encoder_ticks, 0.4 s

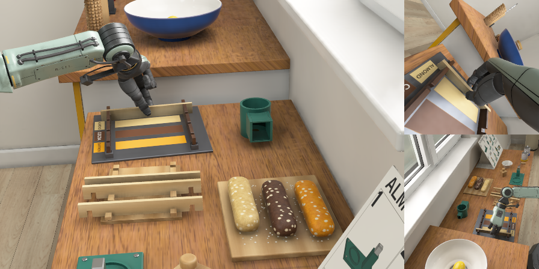R joints -8 7 88 38 -70 -87, 577 193 833, 33 4 -94, 10 99 7, 3, tips 19 44 148, 31 67 150, 8 67 150, -14 52 68. Torso joints 735. Camera 384 -1215 1433, 21 88 -44, 97 -25 -4
1957,2129,3054,2478,1250,1057,3,19,44,148,31,67,150,8,67,150,-14,52,68,735

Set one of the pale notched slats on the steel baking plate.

1957,2128,3060,2476,1244,1061,6,19,43,148,31,68,150,8,68,150,-14,52,68,735
